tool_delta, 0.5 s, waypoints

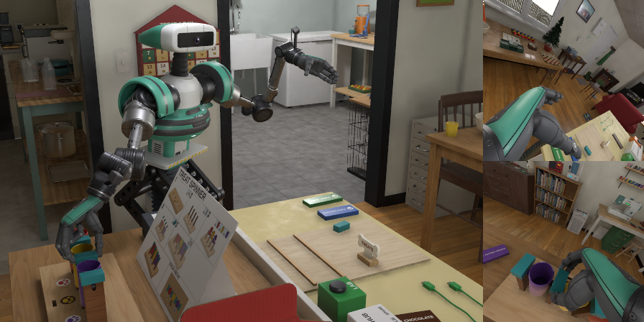R -378 620 1153, 13 95 -29, -91 0 -42, 44, tips 16 12 125, 23 72 125, 5 71 125, -10 43 56, -22 42 51. L 294 372 2074, 11 38 -92, -98 -12 -16, 96, tips 15 12 123, 21 -106 124, 4 -106 125, -13 -107 122, -28 -104 102. Base. Camera 1592, 0 32 95, 100 1 0

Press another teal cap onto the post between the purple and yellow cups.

R496500505500497500485t502548484i497476493m500474488r500500500l500500500 L500500499 B500500500
